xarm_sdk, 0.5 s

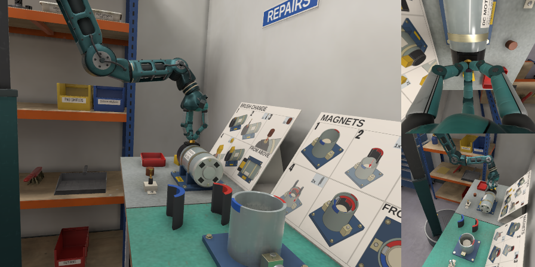R 443 -268 139, 0 0 -100, -29 96 0, 4, tips 0 -10 152, 10 6 152, -9 5 152. Base. Camera -402 -761 296, 87 47 -15, 49 -87 7
arm.set_servo_cartesian([442.9, -268.2, 139.0, 179.9, -0.1, -163.2])
arm.set_gripper_position(22)
arm.move_thumb(0.0, -9.6, 151.5)
arm.move_index(9.6, 5.5, 152.4)
arm.move_middle(-8.6, 5.0, 151.9)
base.move(0.0, 0.0, 0.0)

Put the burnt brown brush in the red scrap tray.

arm.set_servo_cartesian([443.0, -268.3, 177.7, 180.0, -0.1, -163.2])
arm.set_gripper_position(0)
arm.move_thumb(0.0, -2.6, 147.5)
arm.move_index(-1.4, -0.5, 145.4)
arm.move_middle(3.4, -2.0, 144.9)
